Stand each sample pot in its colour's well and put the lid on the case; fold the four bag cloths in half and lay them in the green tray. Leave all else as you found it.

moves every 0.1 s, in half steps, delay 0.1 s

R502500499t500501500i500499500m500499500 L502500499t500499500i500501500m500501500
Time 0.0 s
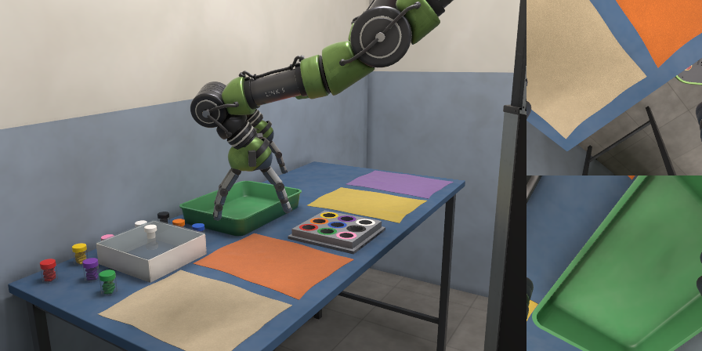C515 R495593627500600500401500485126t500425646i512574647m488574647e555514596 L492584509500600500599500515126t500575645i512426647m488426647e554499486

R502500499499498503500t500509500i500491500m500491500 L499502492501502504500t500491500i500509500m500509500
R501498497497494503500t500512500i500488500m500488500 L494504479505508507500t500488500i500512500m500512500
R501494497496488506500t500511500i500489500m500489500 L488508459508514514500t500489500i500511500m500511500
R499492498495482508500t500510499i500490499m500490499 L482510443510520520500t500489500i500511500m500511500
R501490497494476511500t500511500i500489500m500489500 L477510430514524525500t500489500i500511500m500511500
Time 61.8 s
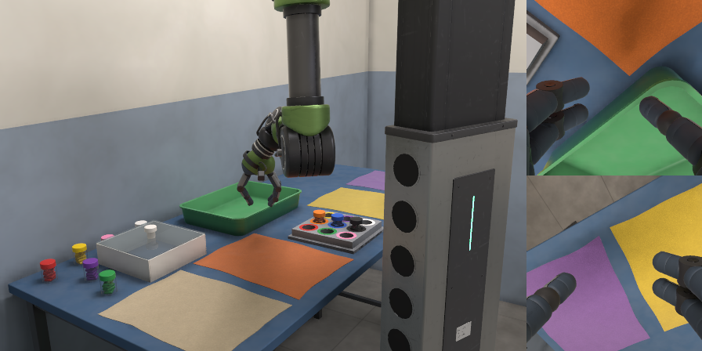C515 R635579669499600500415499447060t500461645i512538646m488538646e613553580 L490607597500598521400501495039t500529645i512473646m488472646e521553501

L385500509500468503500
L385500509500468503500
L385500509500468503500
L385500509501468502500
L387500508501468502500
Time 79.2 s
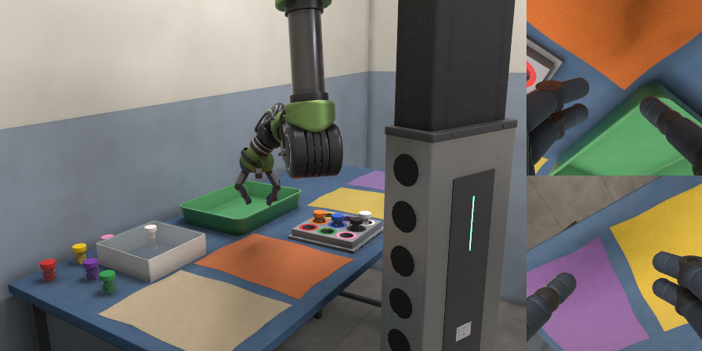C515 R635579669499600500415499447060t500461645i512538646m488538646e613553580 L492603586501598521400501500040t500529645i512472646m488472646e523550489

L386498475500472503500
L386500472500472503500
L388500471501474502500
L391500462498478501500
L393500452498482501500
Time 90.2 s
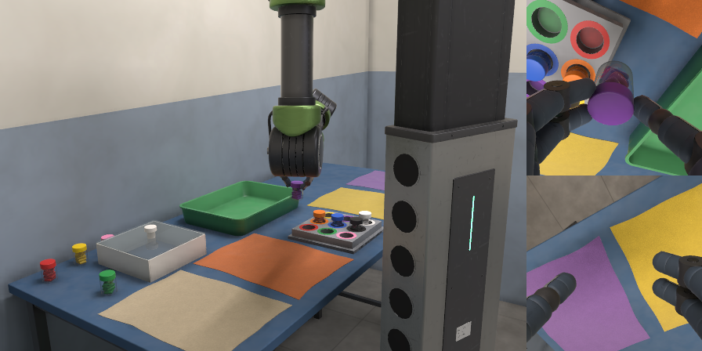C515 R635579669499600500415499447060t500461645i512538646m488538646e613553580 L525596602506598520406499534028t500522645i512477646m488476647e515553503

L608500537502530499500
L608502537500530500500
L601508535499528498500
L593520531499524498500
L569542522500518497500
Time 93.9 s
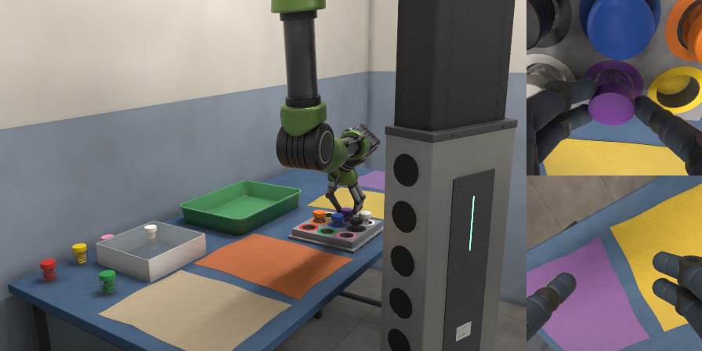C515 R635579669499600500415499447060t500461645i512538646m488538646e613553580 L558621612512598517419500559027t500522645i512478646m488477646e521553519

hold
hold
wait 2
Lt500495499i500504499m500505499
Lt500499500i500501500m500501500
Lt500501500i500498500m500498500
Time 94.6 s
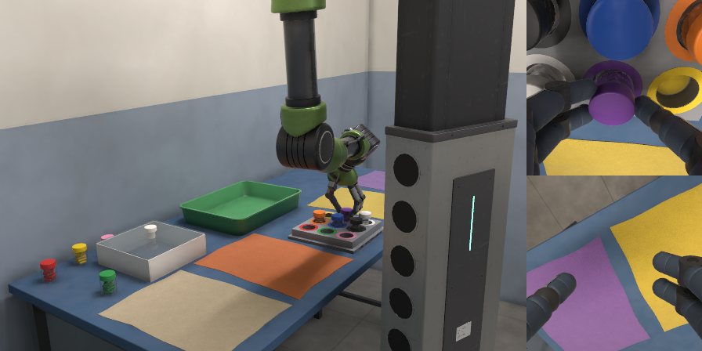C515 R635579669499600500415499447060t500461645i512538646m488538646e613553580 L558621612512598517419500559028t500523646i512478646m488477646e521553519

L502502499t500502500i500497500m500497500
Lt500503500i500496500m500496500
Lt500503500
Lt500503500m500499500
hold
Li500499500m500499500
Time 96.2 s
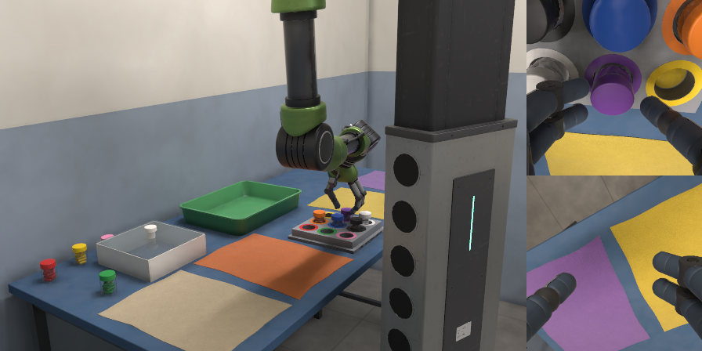C515 R635579669499600500415499447060t500461645i512538646m488538646e613553580 L558617612512598517419500559040t500529646i512473646m488472646e521553519

L473428491500494500500
L449446484498488501500
L423470477498480501500
L404486472500476500500
L394496469500472500500
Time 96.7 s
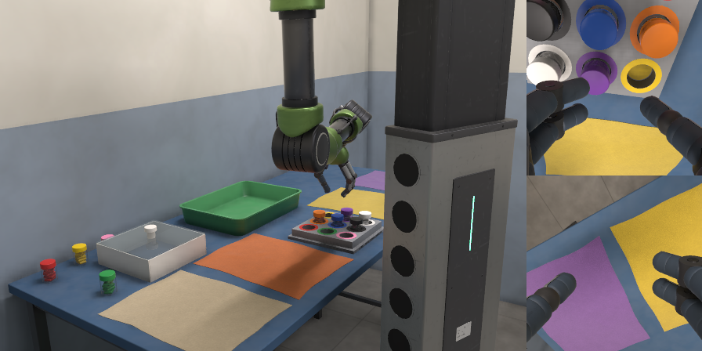C515 R635579669499600500415499447060t500461645i512538646m488538646e613553580 L548605610511598518415500552040t500529646i512473646m488472646e519554515

L391500469501472502500
L390500467500472503500
L390500467500472503500
L390500467500472500500
L391502469500472500500
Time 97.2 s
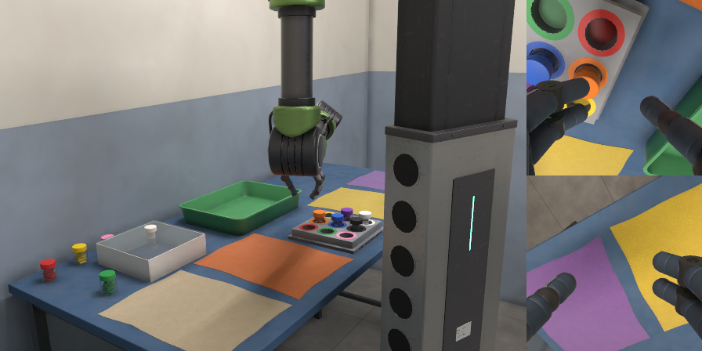C515 R635579669499600500415499447060t500461645i512538646m488538646e613553580 L521604602507598520405500531040t500529646i512473646m488472646e516553502

L391500469501472502500
L390500470500470503500
L390500467500470503500
L390500470500472503500
L391500469500472503500
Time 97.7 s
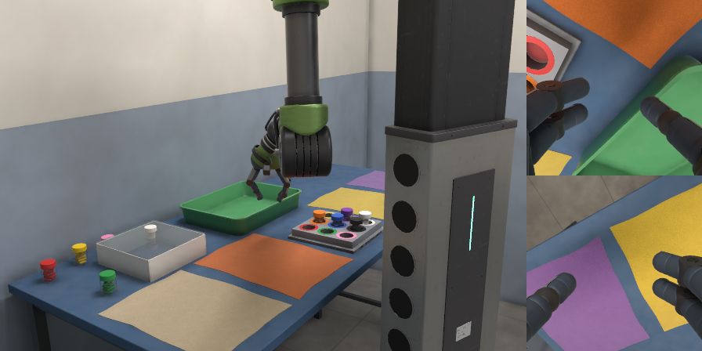C515 R635579669499600500415499447060t500461645i512538646m488538646e613553580 L497604596502598521401500510040t500529646i512473646m488472646e521552496

L390500470500472503500
L388500468501472502500
L388500468501472502500
L390500470498470501500
L390500470498470501500
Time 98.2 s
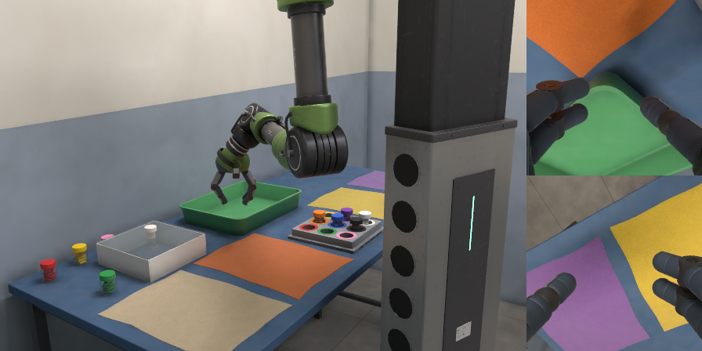C515 R635579669499600500415499447060t500461645i512538646m488538646e613553580 L475603589499598521400501491040t500529646i512473646m488472646e525552499

L390502470498472501500
L390500470500472503500
L390500470500472503500
L390500470500472503500
L390500470498472501500
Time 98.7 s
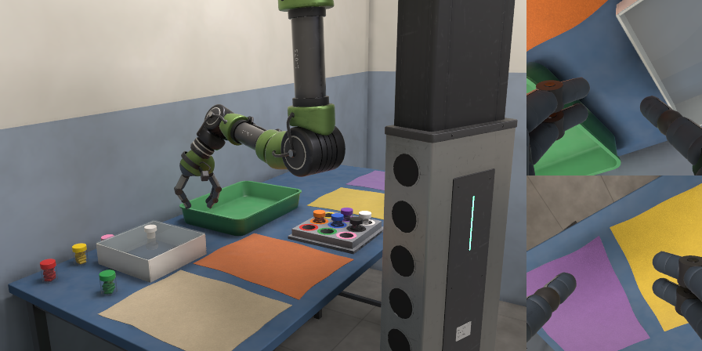C515 R635579669499600500415499447060t500461645i512538646m488538646e613553580 L451603583494598520405500470040t500529646i512473646m488472646e524553508

L388500468498470501500
L390500470498470501500
L390500470500472503500
L390498470500472503500
L390498467498472501500
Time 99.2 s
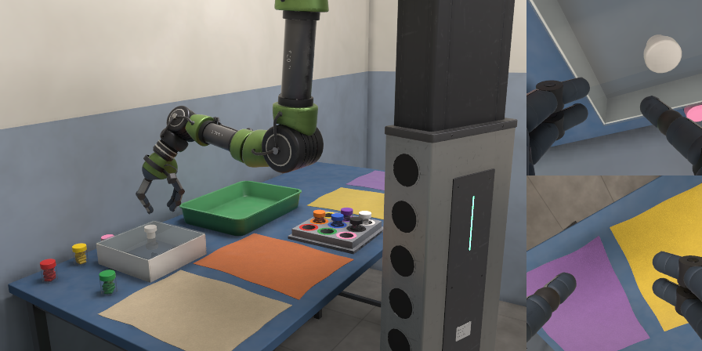C515 R635579669499600500415499447060t500461645i512538646m488538646e613553580 L424603576489598518414500448040t500529646i512473646m488472646e512553521

L390498467498472501500
L391500469500472500500
L391500469500472500500
L391498469498472501500
L391500469498472501500
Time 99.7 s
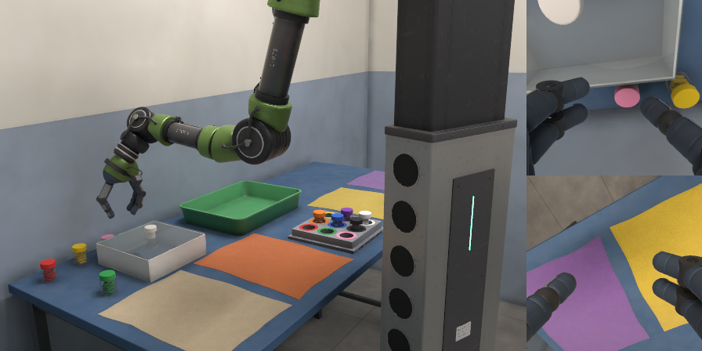C515 R635579669499600500415499447060t500461645i512538646m488538646e613553580 L402603570487598515426500433040t500529646i512473646m488472646e498550528

L398506471500474503500
L413524474501480502500
L430540479501486502500
L449552484
L462554487
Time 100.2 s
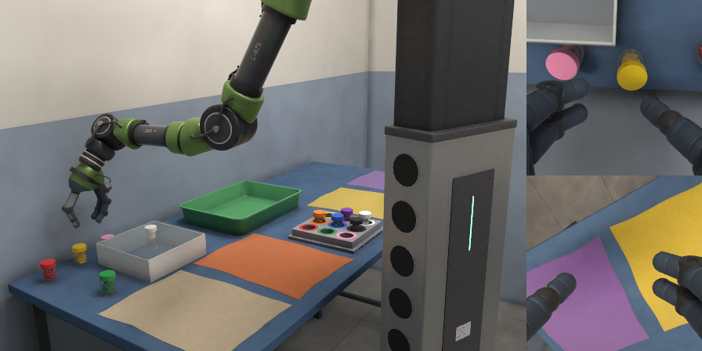C515 R635579669499600500415499447060t500461645i512538646m488538646e613553580 L381608564484598513438500422040t500529646i512473646m488472646e478542534

L474546490498500501500
L482536494
L489520496
L498510497
hold
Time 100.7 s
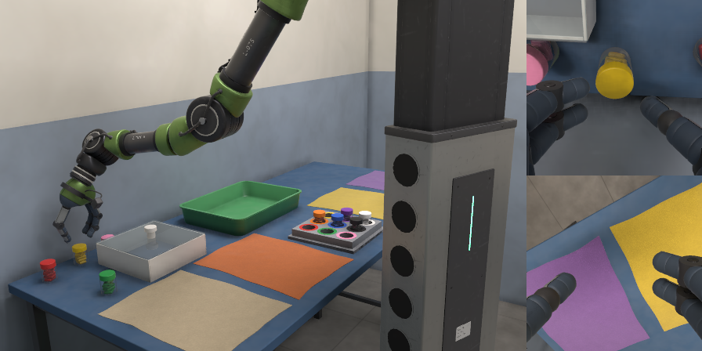C515 R635579669499600500415499447060t500461645i512538646m488538646e613553580 L377615563484598512438500422040t500529646i512473646m488472646e473539536

hold
hold
L500502500t500503500i500496500m500497500
L500506500
L500510500m500497500
L502514499
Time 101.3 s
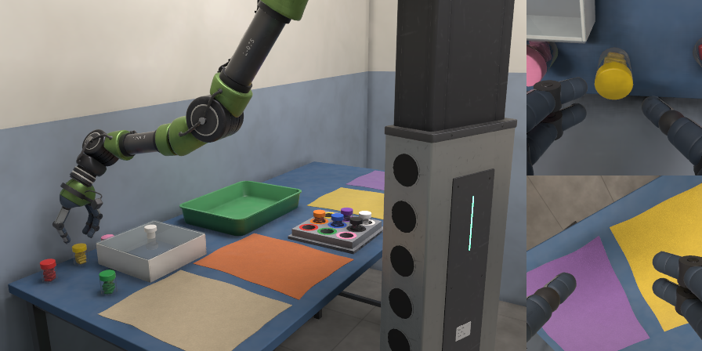C515 R635579669499600500415499447060t500461645i512538646m488538646e613553580 L377616563484598512438500422044t500531646i512470646m488470646e473539536

L502514499
L503516498
L502514499
L502516499
L502516499
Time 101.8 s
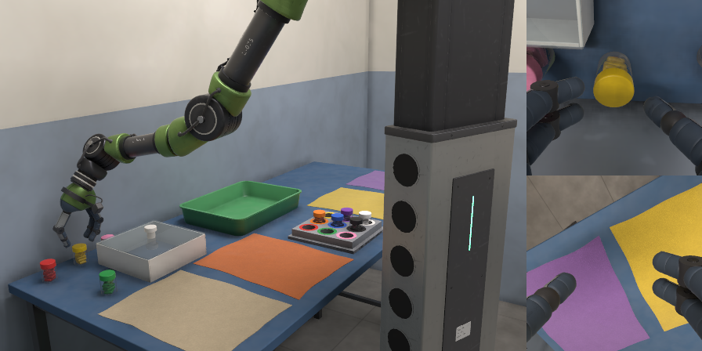C515 R635579669499600500415499447060t500461645i512538646m488538646e613553580 L377619563484598512438499422046t500532646i512469646m488469646e472538536

L502516499
L502514499
L502514499503500500500
L502514499
L502514499
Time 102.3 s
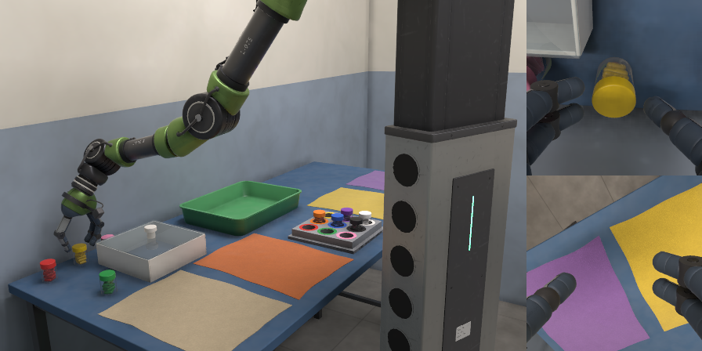C515 R635579669499600500415499447060t500461645i512538646m488538646e613553580 L377622563484598513438500422046t500532646i512469646m488469646e471538536

hold
L502506499
hold
hold
hold
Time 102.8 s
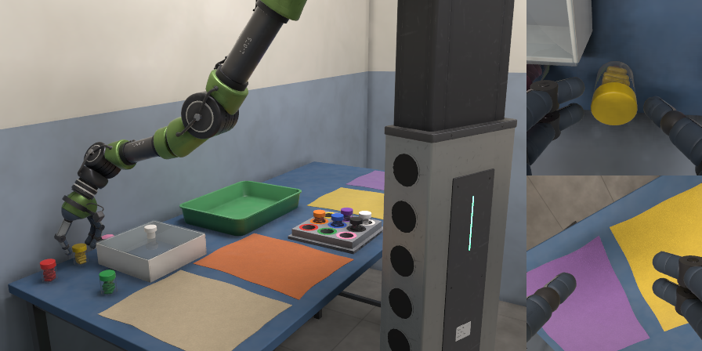C515 R635579669499600500415499447060t500461645i512538646m488538646e613553580 L377624563484598513438500422046t500532646i512469646m488469646e470537537

Lt500495500i500504500m500505500
hold
Lt500495500
Lt500495500i500504500m500505500
Lt500495500i500504500
Lt500495500i500504500m500505500
